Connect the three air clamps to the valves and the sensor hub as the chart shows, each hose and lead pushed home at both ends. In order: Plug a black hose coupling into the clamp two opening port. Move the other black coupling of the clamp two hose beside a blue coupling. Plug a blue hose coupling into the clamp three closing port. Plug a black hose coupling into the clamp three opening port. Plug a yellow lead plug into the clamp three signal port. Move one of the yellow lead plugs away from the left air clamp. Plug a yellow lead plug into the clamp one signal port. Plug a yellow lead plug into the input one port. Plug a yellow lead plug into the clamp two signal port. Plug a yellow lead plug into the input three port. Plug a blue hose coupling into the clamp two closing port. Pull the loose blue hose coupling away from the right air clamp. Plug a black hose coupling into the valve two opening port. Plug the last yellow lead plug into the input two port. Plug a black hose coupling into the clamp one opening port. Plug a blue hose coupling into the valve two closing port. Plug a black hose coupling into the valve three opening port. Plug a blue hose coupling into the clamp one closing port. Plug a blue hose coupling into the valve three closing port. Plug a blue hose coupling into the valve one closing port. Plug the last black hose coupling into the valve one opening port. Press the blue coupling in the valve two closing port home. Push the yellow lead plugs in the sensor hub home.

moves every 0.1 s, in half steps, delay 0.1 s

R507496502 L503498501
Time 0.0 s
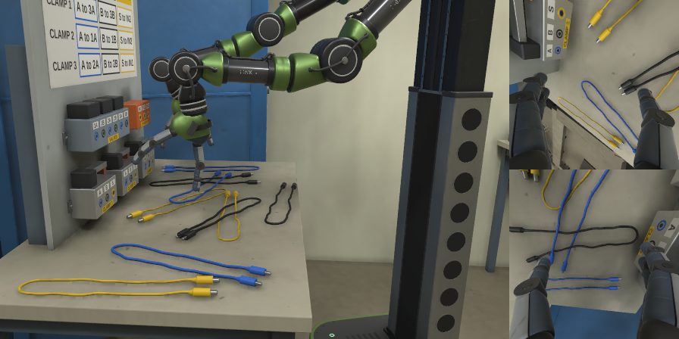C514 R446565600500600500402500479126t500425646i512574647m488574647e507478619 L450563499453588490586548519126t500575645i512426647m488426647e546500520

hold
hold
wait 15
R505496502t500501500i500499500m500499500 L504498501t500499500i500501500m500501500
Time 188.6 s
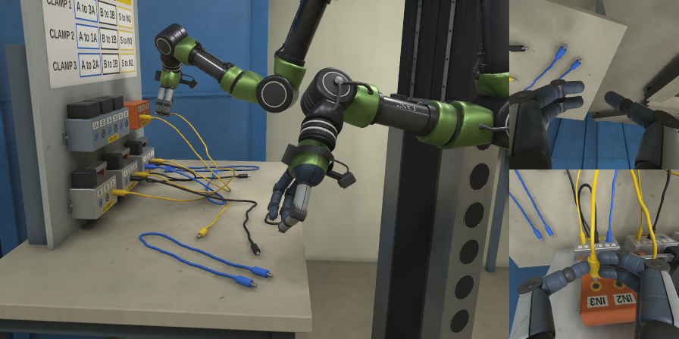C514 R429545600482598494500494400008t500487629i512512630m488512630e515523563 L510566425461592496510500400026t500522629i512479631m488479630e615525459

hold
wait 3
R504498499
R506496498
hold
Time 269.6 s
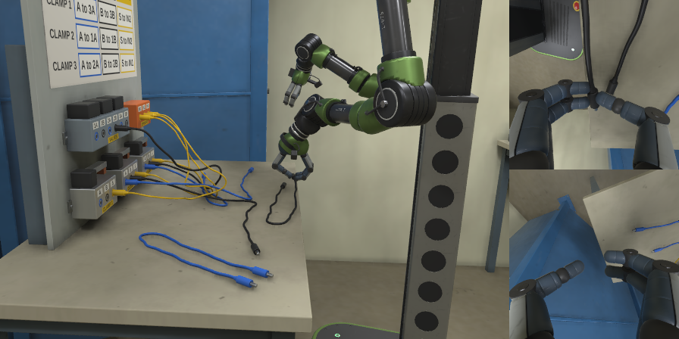C514 R531544677467594508472499404026t500478630i512521630m488521631e617526624 L528587586503598520401500514006t500511627i512487630m488488630e582522496

L453432411501468496500t500494497m500506496
L446446394501458496500t500492496i500509496m500508496
L444458380502450493500t500491495i500510495
L442464376502448493500
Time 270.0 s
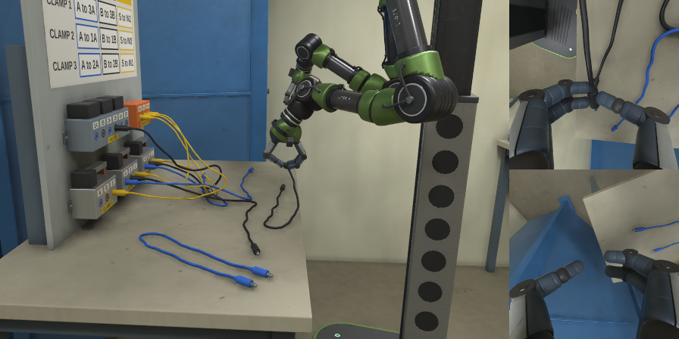C514 R531544677467594508472499404026t500478630i512521630m488521631e617526624 L520577570502598521400504493006t500511627i512488631m488488630e594519496

L439470373502446493500m500509495
L435472375501446496500
L431478376501446496500
L424484379501446496500
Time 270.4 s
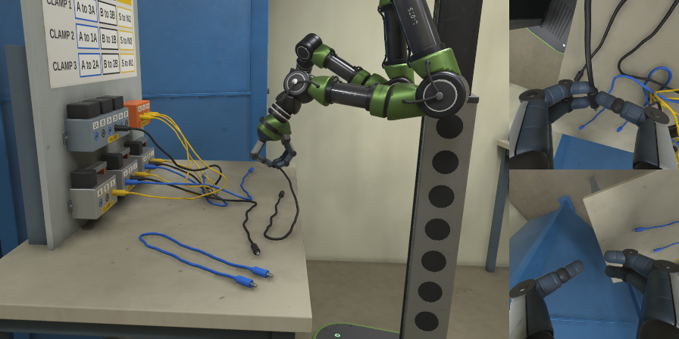C514 R532544677467594508472499404026t500478630i512521630m488521631e617526624 L509572550499597523407508464006t500510627i512488631m488488630e605518510

L418492381502444493500
L415496384502444493500
L412500387502446495500
L410500386502446495500
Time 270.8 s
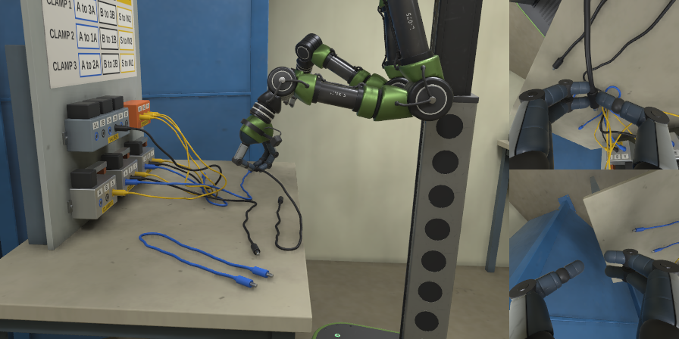C514 R531544677467594508472499404026t500478630i512521630m488521631e617526624 L496571532495597525423512437006t500510627i512488631m488488630e598523525

L403500391502444495500
L397500399504442494500
L388500413504442494500
L381498424504444494500
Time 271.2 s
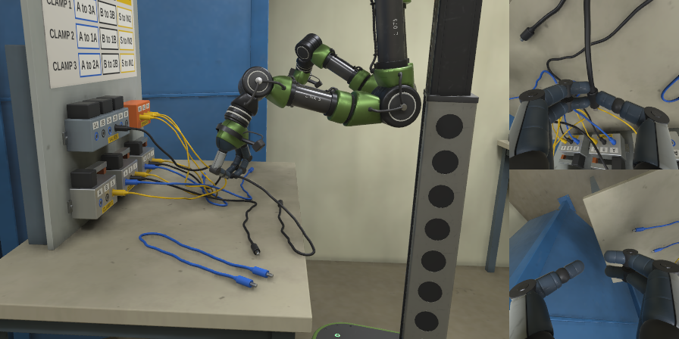C514 R531544677467594508472499404026t500478630i512521630m488521631e617526624 L480571515491596526447517417006t500510627i512488631m488488630e579527528

L377492438503446497500
L382478450503450497500
L391458463503456497500
L404434477503464497500
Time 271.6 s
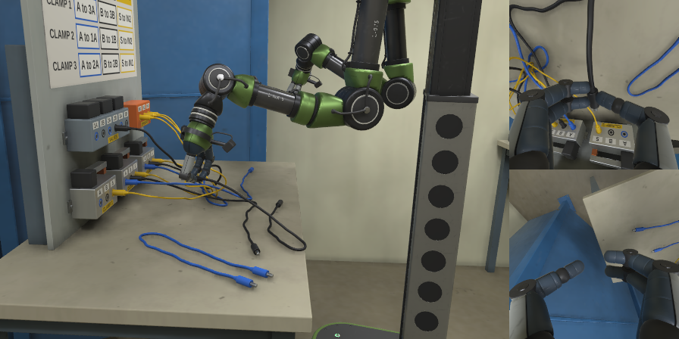C514 R531544677467594508472499404026t500478630i512521630m488521631e617526624 L460569506486596525473520406006t500510627i512488631m488488630e556527524

L414428493502472499500t500493496i500509495m500508496
L419436506502482499500t500494498i500507497m500506497
L416472516500488500500
L408518521500490500500i500507496
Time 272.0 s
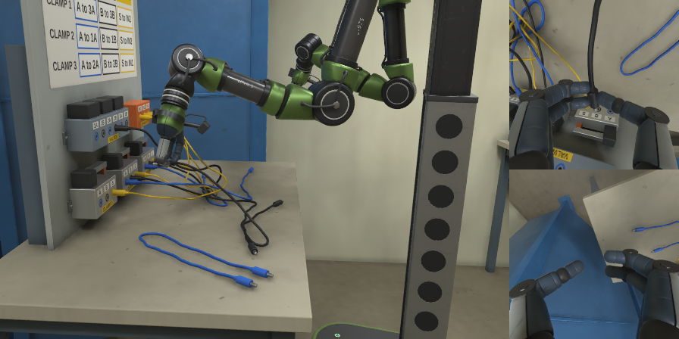C514 R531544677467594508472499404026t500478630i512521630m488521631e617526624 L445559505483596524486522403006t500511627i512487631m488488631e540524522

L409562518500492500500i500508496
L414594516500494500500t500493496i500509495m500507496
L429602511t500492495m500508495
L443596508t500491494i500510494m500509495
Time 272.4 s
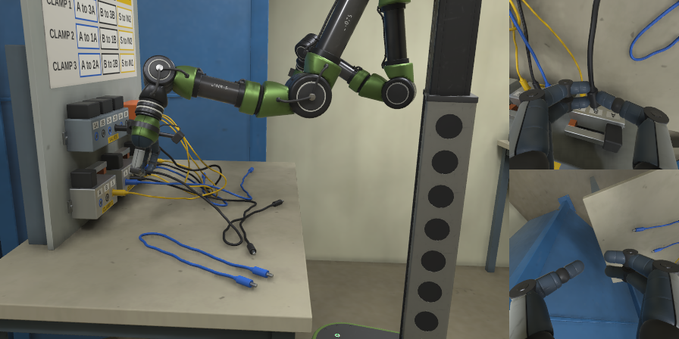C514 R531544677467594508472499404026t500478630i512521630m488521631e617526624 L431572508483596523490522403006t500511627i512487631m488488631e528519522

L459576504i500511494m500510495
L472554504t500491495
L480534503
L486518503
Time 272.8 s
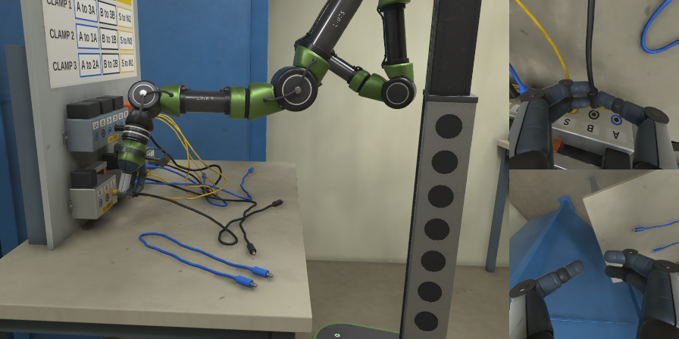C514 R531544677467594508472499404026t500478630i512521630m488521631e617526624 L424583509483596523489522403005t500510627i512488631m488488631e521516522

Lt500492496i500509495m500508495
L498502501t500494498i500508496m500507496
hold
Lt500494497
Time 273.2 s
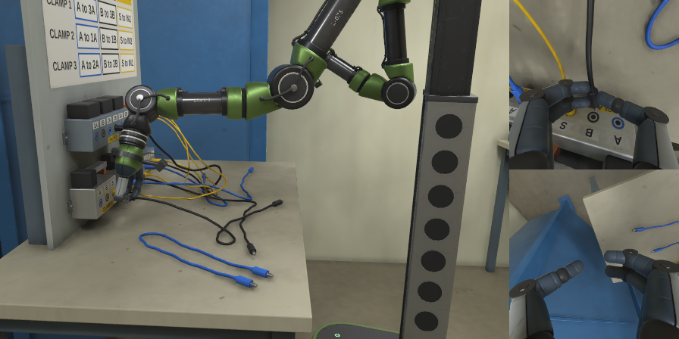C514 R531544677467594508472499404026t500478630i512521630m488521631e617526624 L423584509483596523489522403006t500511628i512488631m488488631e520515522

hold
hold
L500496500501506502500
L497494499500512506500
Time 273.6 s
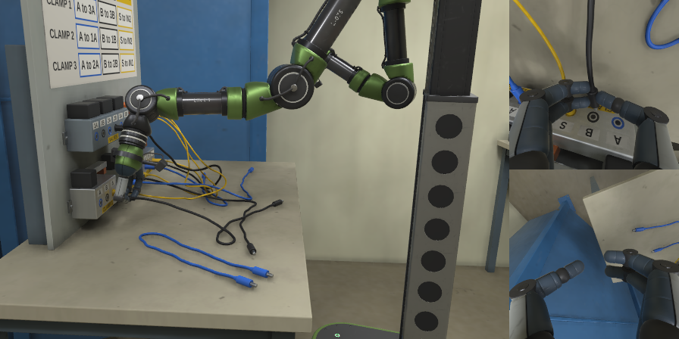C514 R531544677467594508472499404026t500478630i512521630m488521631e617526624 L423584509483596523489522403006t500511628i512488631m488488631e520515521

L495492498502520510500
L490490497502524512500
L491494499502520510500
L489496500500514506500
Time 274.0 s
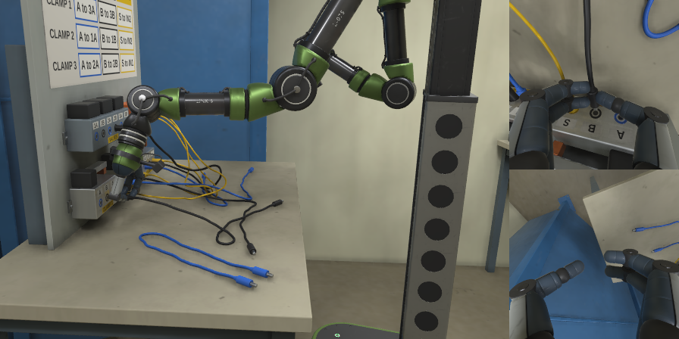C514 R531544677467594508472499404026t500478630i512521630m488521631e617526624 L421583509480594526476521405006t500511628i512488631m488488631e522516521

L487500500
L487502500
L487502500
L490500502
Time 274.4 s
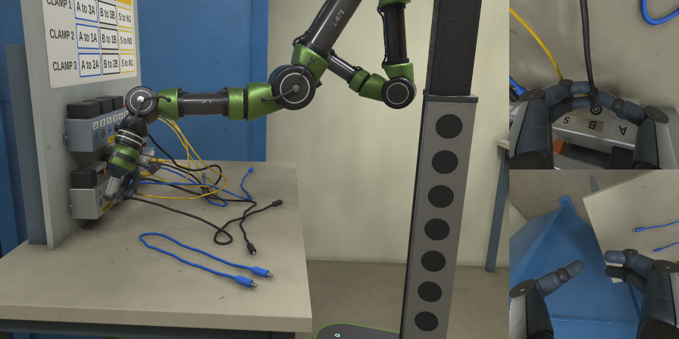C514 R531544677467594508472499404026t500478630i512521630m488521631e617526624 L419583509480594527473521406006t500511628i512488631m488488631e520515520

L492496501
L492494501t500493497
Lt500492496i500509495m500508495
Lt500491495i500510494m500509495
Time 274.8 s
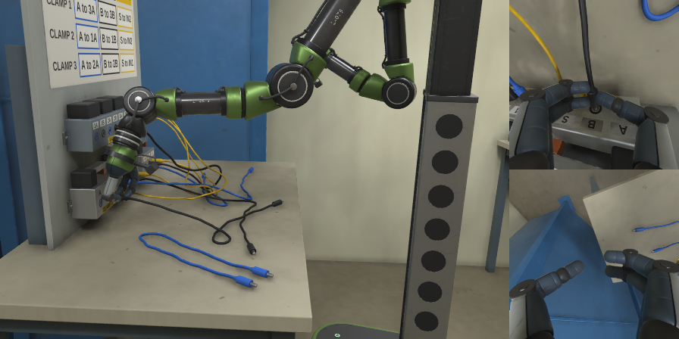C514 R532544677467594508472499404026t500478630i512521630m488521631e617526624 L418583509480594527474521406005t500510627i512488632m488488631e519515520

Lt500490494m500510494
hold
Lt500491495i500511494
hold
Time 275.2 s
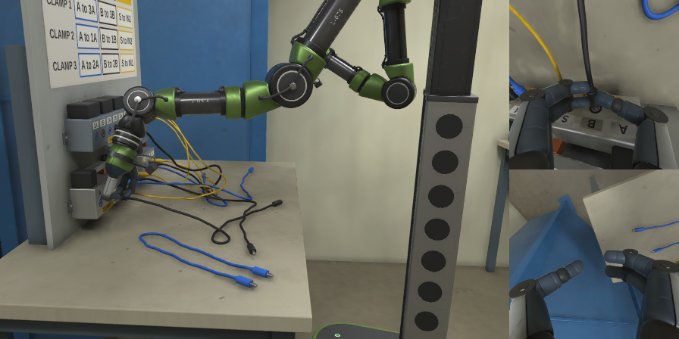C514 R531544677467594508472499404026t500478630i512521630m488521631e617526624 L418583509480594527474521406005t500510627i512488632m488488631e519514520

L494496500t500488492i500514492m500513492
L490496502t500487491i500515491m500514492
L484494502
L479494501
L475492501
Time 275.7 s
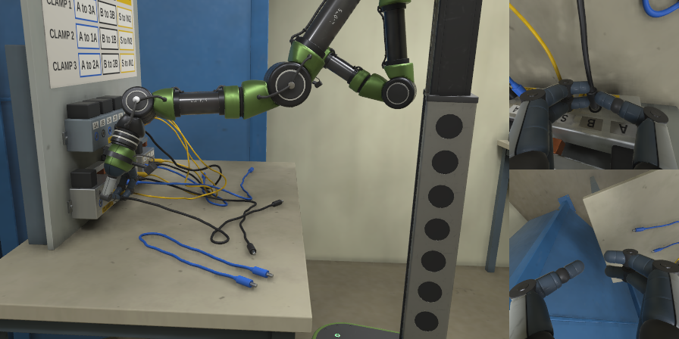C514 R531544677467594508472499404026t500478630i512521630m488521631e617526624 L417583509481594527474521406005t500509626i512488631m488488631e518514520

L473492501
L473492501
hold
hold
